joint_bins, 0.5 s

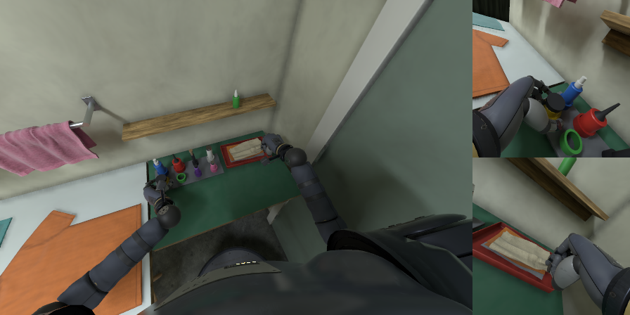R joints 0 18 -2 109 19 -46 5, 560 -249 76, 40 10 -91, 91 6 41, 0, tips 21 44 80, 18 48 124, 6 44 74, -10 40 66, -23 39 59. L joints 7 34 -51 109 -39 -80 159, 507 221 43, 83 -19 -52, -23 -97 0, 40, tips 15 -9 124, 15 -84 125, 6 -44 74, -10 -41 65, -22 -39 59. Torso joints 730. Base. Camera 122 -17 652, 58 -14 -81, -23 -97 0

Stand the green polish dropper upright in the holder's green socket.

129 128 128 127 128 128 128 0 128 128 128 128 128 128 128 128 128 128 128 128 128 128 128 103 139 140 170 123 118 111 105 128 128 128 128 128 128 128 128 128 128 128 128 128 128 128 128 128 128 128
